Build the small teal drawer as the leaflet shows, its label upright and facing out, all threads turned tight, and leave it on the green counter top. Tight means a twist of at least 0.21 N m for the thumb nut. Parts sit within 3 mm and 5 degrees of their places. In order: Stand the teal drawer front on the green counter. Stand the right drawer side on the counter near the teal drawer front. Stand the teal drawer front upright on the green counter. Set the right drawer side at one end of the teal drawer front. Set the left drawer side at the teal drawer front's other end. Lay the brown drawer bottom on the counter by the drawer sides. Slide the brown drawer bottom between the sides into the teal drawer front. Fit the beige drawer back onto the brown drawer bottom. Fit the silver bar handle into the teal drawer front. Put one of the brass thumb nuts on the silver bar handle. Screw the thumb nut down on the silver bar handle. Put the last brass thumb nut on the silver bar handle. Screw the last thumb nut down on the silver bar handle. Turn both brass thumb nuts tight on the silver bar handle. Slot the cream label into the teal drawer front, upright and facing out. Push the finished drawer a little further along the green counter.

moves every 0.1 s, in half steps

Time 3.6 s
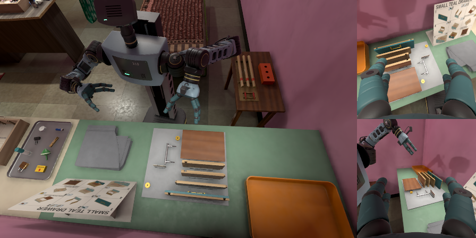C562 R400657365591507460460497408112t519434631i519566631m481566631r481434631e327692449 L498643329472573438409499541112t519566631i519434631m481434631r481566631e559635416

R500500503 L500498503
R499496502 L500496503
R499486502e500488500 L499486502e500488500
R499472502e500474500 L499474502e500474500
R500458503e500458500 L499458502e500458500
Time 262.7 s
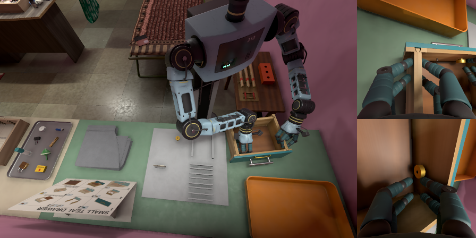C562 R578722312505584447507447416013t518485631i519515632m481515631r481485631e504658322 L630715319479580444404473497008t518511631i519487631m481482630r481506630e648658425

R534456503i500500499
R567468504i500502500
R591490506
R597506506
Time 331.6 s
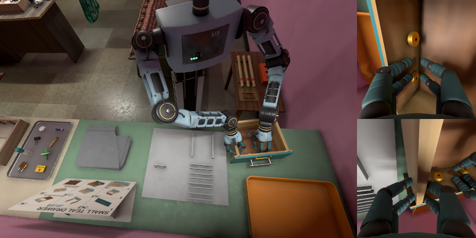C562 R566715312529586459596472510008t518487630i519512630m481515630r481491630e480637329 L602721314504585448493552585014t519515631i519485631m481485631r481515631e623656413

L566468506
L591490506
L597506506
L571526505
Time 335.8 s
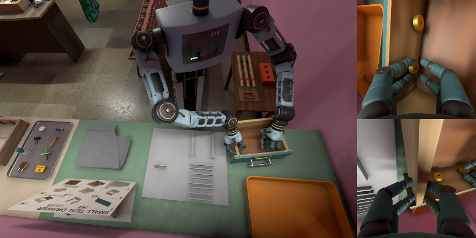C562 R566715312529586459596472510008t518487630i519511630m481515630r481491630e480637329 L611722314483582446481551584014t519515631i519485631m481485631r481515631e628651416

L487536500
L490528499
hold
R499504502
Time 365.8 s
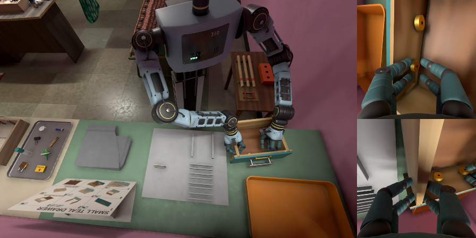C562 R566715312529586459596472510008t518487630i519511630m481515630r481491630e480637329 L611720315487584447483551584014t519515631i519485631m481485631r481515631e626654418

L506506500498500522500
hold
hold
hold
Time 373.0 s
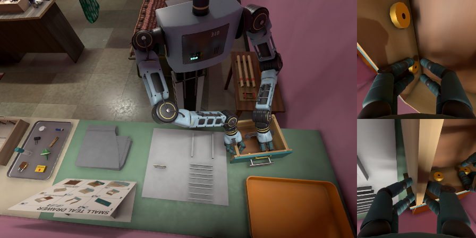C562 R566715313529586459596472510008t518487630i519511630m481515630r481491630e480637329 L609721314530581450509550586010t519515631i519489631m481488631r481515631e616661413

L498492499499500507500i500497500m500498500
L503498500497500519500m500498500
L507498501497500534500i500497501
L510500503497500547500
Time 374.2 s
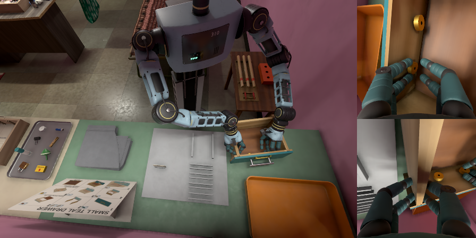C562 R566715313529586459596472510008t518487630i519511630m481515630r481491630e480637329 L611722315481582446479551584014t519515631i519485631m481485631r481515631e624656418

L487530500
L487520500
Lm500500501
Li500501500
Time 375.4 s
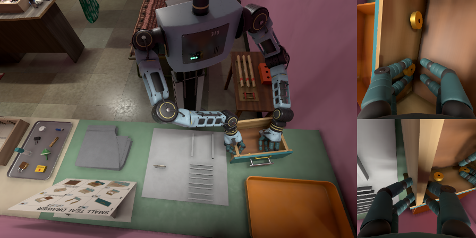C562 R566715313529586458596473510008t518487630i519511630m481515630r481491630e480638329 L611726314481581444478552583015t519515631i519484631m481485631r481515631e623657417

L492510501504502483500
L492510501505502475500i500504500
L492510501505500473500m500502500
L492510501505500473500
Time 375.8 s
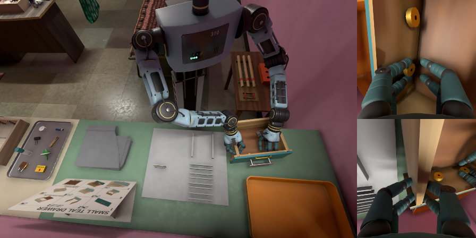C562 R566715313529586458596472510008t518487630i519511630m481515630r481491630e480638329 L611726314491583445485553583015t519515631i519484631m481485631r481515631e622657417

L493510502504500480500
hold
L494510500i500505499
hold
hold
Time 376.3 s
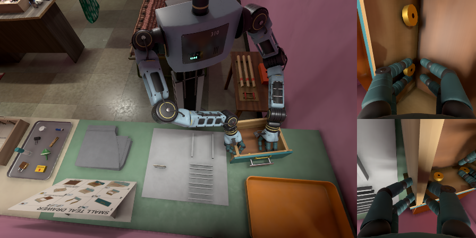C562 R566715313529586458596472510008t518487630i519511630m481515630r481491630e480638329 L611726314497584446489554584014t519515631i519484631m481484631r481515631e621658417

Lm500503499
hold
hold
L493510502505502491500
L493510502504500483500i500505499
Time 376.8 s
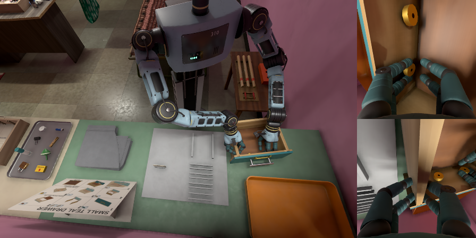C562 R566715313529586459596472510008t518487630i519511630m481515630r481491630e480638329 L611726314497584446489554584014t519515631i519485631m481485631r481515631e621658417

L495510503506500471500
L496510502505500463500m500503500
L496510502506500455500
L496510502504500454500
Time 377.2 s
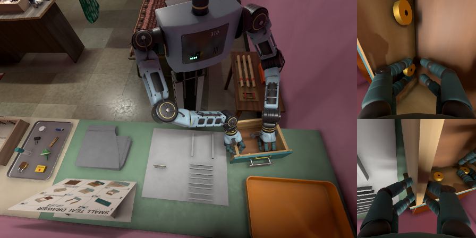C562 R566715313529586459596472510008t518487630i519511630m481515630r481491630e480638329 L611726314513584447499553585014t519515631i519485631m481484631r481515631e618660416

L499510502505500460500
L499508502506500468500
L499508502504500480500
hold
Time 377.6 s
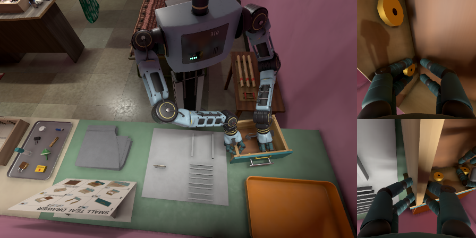C562 R566715313529586459596472510008t518487630i519511630m481515630r481491630e480638330 L611726314529581449509551585014t519515631i519485631m481485631r481515631e615663414

L496496502i500506498m500504499
L493484502e507494495
L489472501
Rt501521490i499463472m499462472r499533477 L487462500
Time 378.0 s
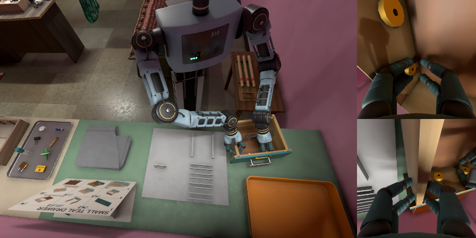C562 R566715312529586459596473510008t518487630i519511630m481515630r481491630e480637329 L610725314530581449510550586012t519515631i519487631m481486631r481515631e615662414

L492464501499500507500i500503499
L503474503500500518500i500498501m500499500
L514482502499500533500i500496501m500498501
L522482502497500541500i500496501m500497501
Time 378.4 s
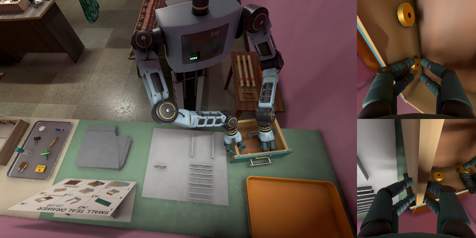C562 R566715312529586459596472510008t519487630i519511630m481515630r481491630e480637329 L610720314523583449505551586011t519515631i519488630m481487631r481515631e618660415

L522482502497500541500i500497501
L522484502497500534500
L536492501498500522500
L551502501
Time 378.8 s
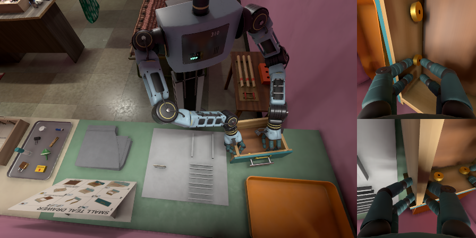C562 R566715313529586459596473510008t519487630i519511630m481515630r481491630e480637329 L614717315506585448495553585013t519515631i519486631m481485631r481515631e623656418

L547524500499500504500
L528542500
L503538500m500499500
L484522500
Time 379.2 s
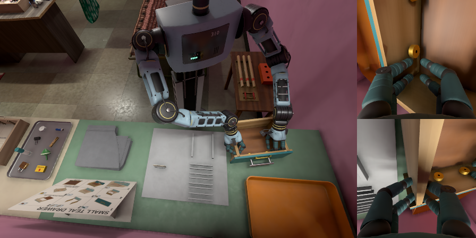C562 R566715313529586459596473510008t519487630i519511630m481515630r481491630e480637329 L620722315504585447493553585013t519515631i519485631m481486631r481515631e623656418

L474506499m500498500
L469498500
hold
L477502499m500500499
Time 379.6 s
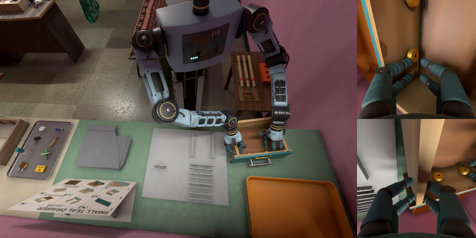C562 R566715313529586458596473510008t519487630i519511630m481515630r481491630e480637329 L617722315505585447493553584015t519515631i519484631m481484631r481515631e622657418

Lm500501500
hold
hold
Li500502500
L487506500
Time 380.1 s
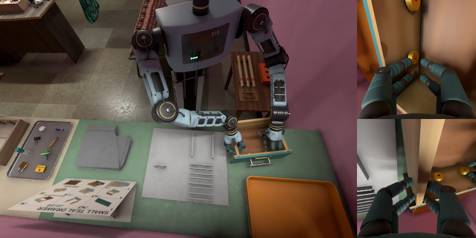C562 R566715312529586458596473510008t519487630i519511630m481515630r481491630e480637329 L616722315504584447493554584015t519515631i519484631m481485631r481515631e622657418

L477506499
L466506500i500503500
L456510500
L456510500
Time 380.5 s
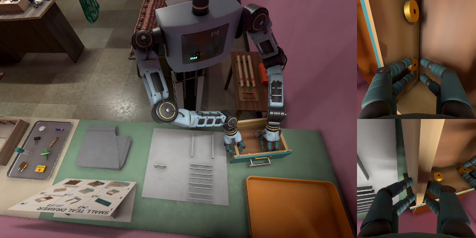C562 R566715312529586459596472510008t519487630i519511630m481515630r481491630e480637329 L611723314504585447493553584014t519515631i519484631m481485631r481515631e621658417

L454504498
L463498500
L466498500i500499500
hold
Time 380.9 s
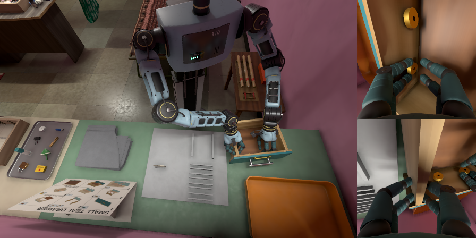C562 R566715312528586458596473509008t519487630i519511630m481514630r481490630e480637329 L609723314506585447493553584013t519515631i519486631m481483631r481515631e619660417

Rm500463474
hold
Lm500503499
L482502500m500504499
L490490499502504501500
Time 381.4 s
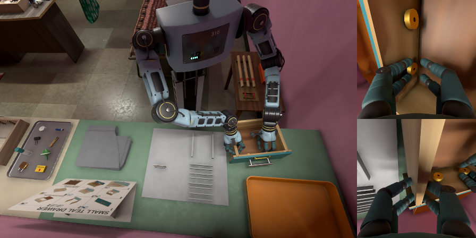C562 R566715312528586458596473509008t519487630i519511630m481514630r481490630e480637329 L608723314506585447492553584014t519515631i519485631m481483631r481515631e618660417

L500478500500502503500m500505499
L509478502501502511500
L520486504499500523500m500502500
L520496504497502534500m500499500
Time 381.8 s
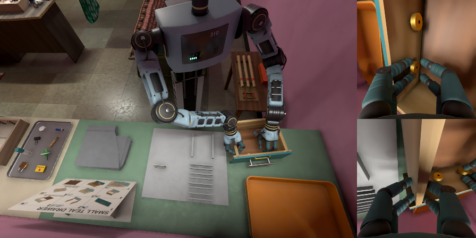C562 R566715312529586459596473509008t519487630i519511630m481514630r481490630e480637329 L608720314502585447490553584014t519515631i519485631m481487631r481515631e620659417

L519502503498504540500
L514502502498504537500
L510502501497502531500
L507500501
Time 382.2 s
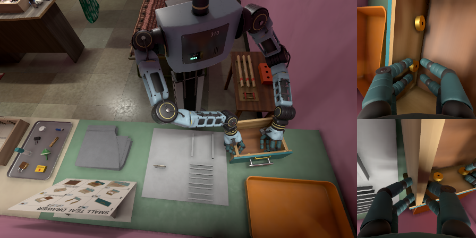C562 R566715312529586459596473510008t519487630i519511630m481514630r481490630e480637329 L611720314483582446481551584014t519515631i519485631m481485631r481515631e623656418

hold
hold
hold
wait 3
L494512500
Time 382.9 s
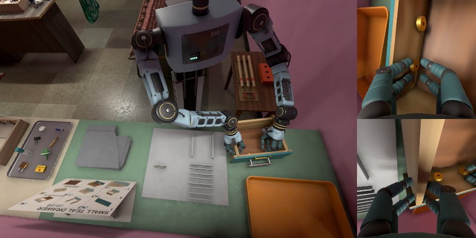C562 R566715312529586459596473510008t519487630i519511630m481515630r481490630e480637329 L611720314480581446479551584014t519515631i519485631m481485631r481515631e624656419

L490526499
L487536500
L487538500
L489528501
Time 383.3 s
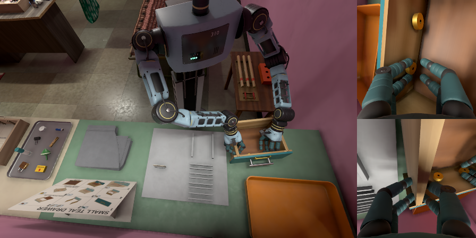C562 R566715312529586459596473510008t519487630i519511630m481514630r481490630e480637329 L610724314480581445478551583014t519515631i519485631m481484631r481515631e622657418

L489518501m500501500
hold
Lm500503501
hold
Li500502500m500504501
L492510501503502503500
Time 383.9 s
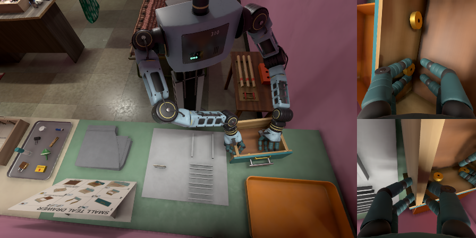C562 R566715312529586458596473510008t519487630i519511630m481514630r481490630e480637329 L610726314481581444478552583015t519515631i519484631m481483631r481515631e621658418

Lm500505500
Li500502499
Lm500505499
L492510501503502497500i500503499m500506499
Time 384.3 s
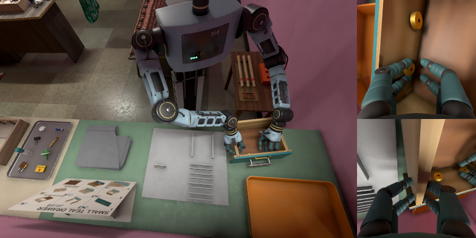C562 R566715312529586458596473510008t519487630i519511630m481514630r481490630e480637329 L610726314480581444478552583015t519515631i519484631m481483631r481515631e621658417

L492510501504502493500
L492510501504502483500
L492510501505500475500
L492510501505500473500m500506499
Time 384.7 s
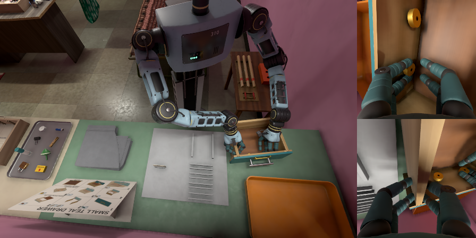C562 R566715312529586458596473510008t519487630i519511630m481514630r481490630e480637329 L610726314489583445483553583014t519515631i519485631m481484631r481515631e621658417

L492510501505500475500i500503500
L493510502504502483500
L493510502503502490500
hold
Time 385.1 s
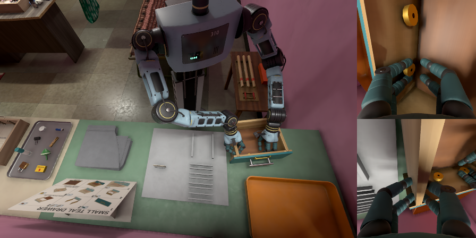C562 R566715312529586458596473510008t519487630i519511630m481514630r481490630e480637329 L610726314496584446489554584014t519515631i519485631m481485631r481515631e620659417

hold
hold
hold
L495510503504500493500
L495510503503500487500
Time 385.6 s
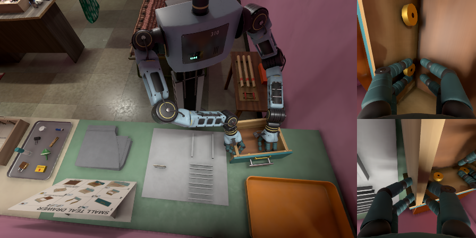C562 R566715312529586458596473510008t519487630i519511630m481514630r481490630e480637329 L610726314499584446490554584014t519515631i519485631m481485631r481515631e619659417

L495510503505500478500i500503501
L496510502505500473500
L496510502505500473500
L496508502504500477500i500504500e491506489
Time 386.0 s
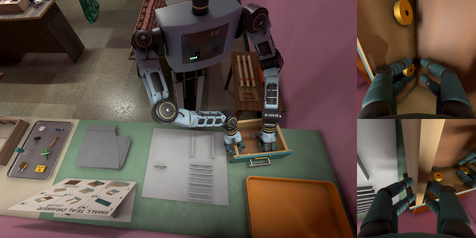C562 R566715312529586459596473510008t519487630i519511630m481514630r481490630e480637329 L610726314510584447497553585014t519515631i519485632m481485632r481515631e617661416

L497508503503500484500
Rt499522489r500534478 L497506503
Li500503499m500504498
hold
hold
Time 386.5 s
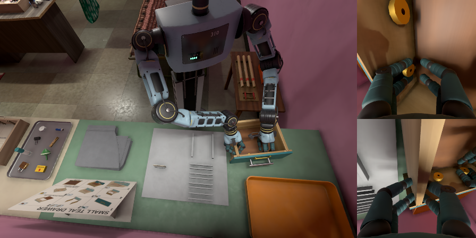C562 R566715312529586459596473510008t518487630i519511630m481515630r481490630e480638329 L610726314515584448500553585014t519515631i519485632m481485631r481515631e617661415

L497506503502500488500
L497506503504500477500i500503499
L497504503504500470500
L499504502503500469500
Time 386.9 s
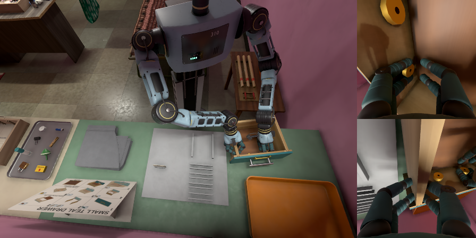C562 R566715312529586459596473510008t518487630i519511630m481515630r481490630e480637329 L610727314524582449506552585015t519515631i519484631m481486631r481515631e615662415

L499502502504500477500i500504499m500503499
L499500502502500486500
L495490503i500504499
L490478502
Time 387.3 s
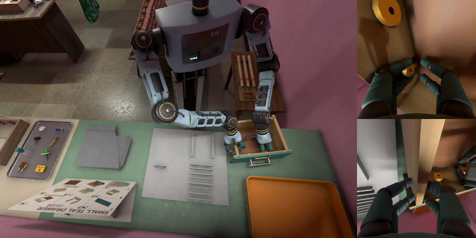C562 R566715312529586459596473510008t518487630i519511630m481515630r481490630e480638329 L610726314530581449510550586014t519515631i519485631m481486631r481515631e614663414

L486466501
L484458500m500501499
L484462500m500500499
L489476501500500500500m500498500
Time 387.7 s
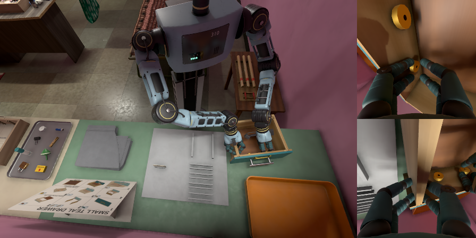C562 R566715312529586459596473510008t518487630i519511630m481515630r481491630e480637329 L608721314530581449510550586011t519515631i519488630m481488630r481515631e614663414

L500492500499500507500i500498500m500497501
L504498498499500517500
L507500501498500530500i500497501
L509500502498500540500
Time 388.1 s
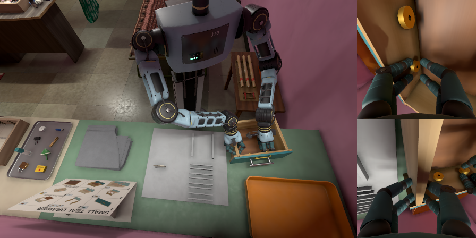C562 R566715312529586459596473510008t518487630i519511630m481515630r481491630e480637329 L609721314522583449504551586013t519515631i519486631m481486631r481515631e616662415

L510500503496500551500m500499500
L513498503495500559500
L512498502495500559500
L512498502496500554500
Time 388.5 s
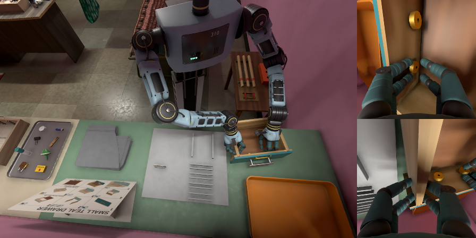C562 R566715312529586459596473510008t518487630i519511630m481515630r481491630e480637329 L610721314495585447488552584014t519515631i519485631m481485631r481515631e621658418

L510498501495500543500
L507498501497500531500
L503498500497500519500
L500498500499500510500
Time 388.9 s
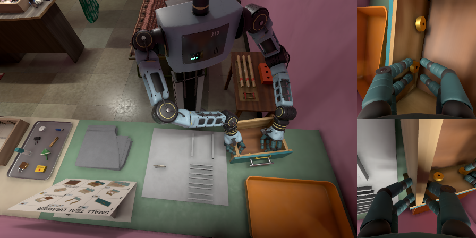C562 R566715312529586459596473510008t518487630i519511630m481515630r481491630e480637329 L611721314481582446479551584014t519515631i519485631m481485631r481515631e623657419

hold
hold
hold
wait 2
L486486501499500504500
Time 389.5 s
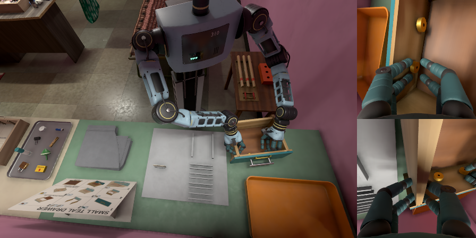C562 R566715312529586459596473510008t518487630i519511630m481515630r481491630e480637329 L611720314479581445478551583014t519515631i519485631m481485631r481515631e623656419

L472478500499500510500
L453482500499500517500
L439498498499498520500
L439520498499498517500
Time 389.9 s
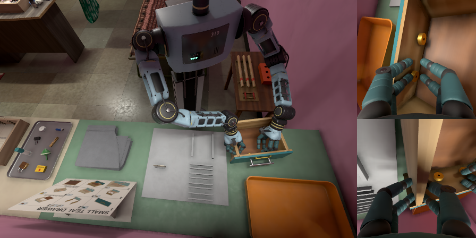C562 R566715312529586459596473510008t518487630i519511630m481515630r481491630e480637329 L605718314474579445474549583014t519515631i519485631m481485631r481515631e622657419

L444534498
L454540498
L462536499
L469524500
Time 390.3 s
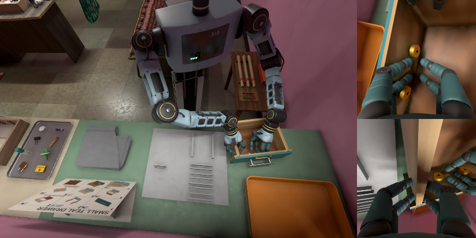C562 R566715312529586459596473510008t518487630i519511630m481515630r481491630e480637329 L597724313470578444471548583014t519515631i519485631m481485631r481515631e618661418

L476512498
L480502499
Rt501522489i500464473 L477498499
L473498498
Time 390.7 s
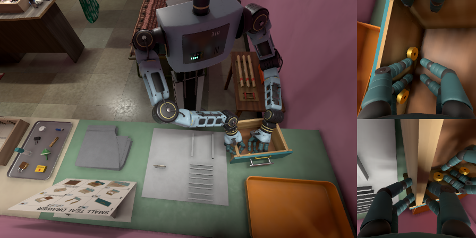C562 R566715312529586458596473510008t518487630i519511630m481514630r481490630e480637329 L595725313471578444471549582015t519515631i519484631m481485631r481515631e616662418

L469496497
hold
Li500502500
Li500504500
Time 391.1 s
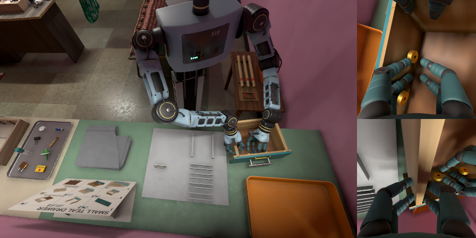C562 R566715312529586458596473510008t518487630i519511630m481514630r481490630e480637329 L593724313471577443470549582017t519515631i519482631m481485631r481515631e616662418

hold
Li500505500
hold
Li500506500
hold
Li500507499
hold
L483504499i500507499
Li500508499
L480502499
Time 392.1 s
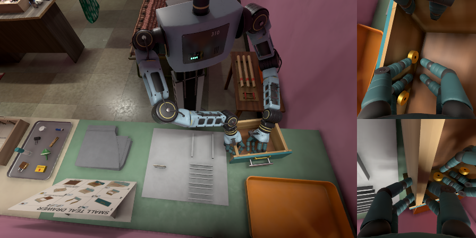C562 R566715312528586458596473509008t518487630i519511630m481514630r481490630e480637329 L592724313471577443470549582016t519515631i519483631m481485631r481515631e616662418

L478502498
L478502498i500509498
hold
L487504500i500509498
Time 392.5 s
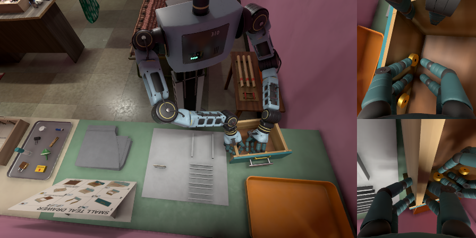C562 R566715312529586458596473509008t519487630i519511630m481514630r481490630e480637329 L591724313471577443470549582015t519515631i519484631m481485631r481515631e615663417

hold
hold
Li500509498
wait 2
L497488503
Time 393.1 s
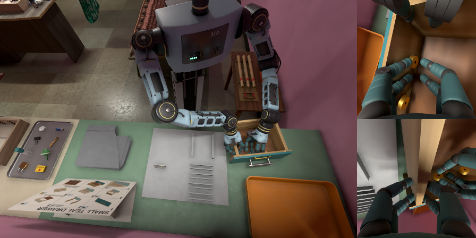C562 R566715312529586458596473509008t519487630i519511630m481514630r481490630e480637329 L590724313470577444471549582015t519515631i519484632m481485631r481515631e615663417

L502474504i500509497
L520472504
L542482506i500505498
L546508504i500496501
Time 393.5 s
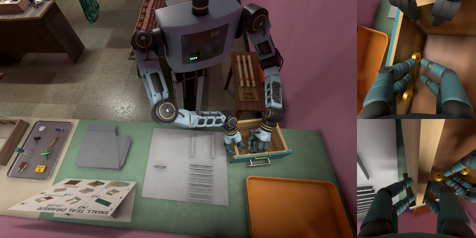C562 R566715312529586458596473510008t519487630i519511630m481515630r481490630e480637329 L594720313471578444471548583007t519515631i519492629m481485631r481515631e617661418

L531528503i500494502
L510532501i500494501
L493526502
L484514500i500498500
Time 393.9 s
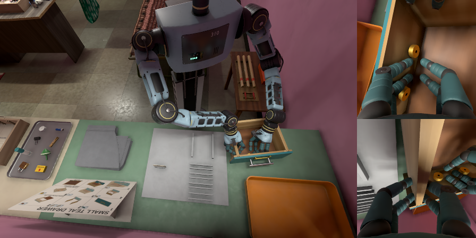C562 R566715312529586458596473510008t519487630i519511630m481515630r481490630e480637329 L596725313470578444471548583013t519515631i519486631m481485631r481515631e617661417

L482506500
L480500499
L480498499
L474498499
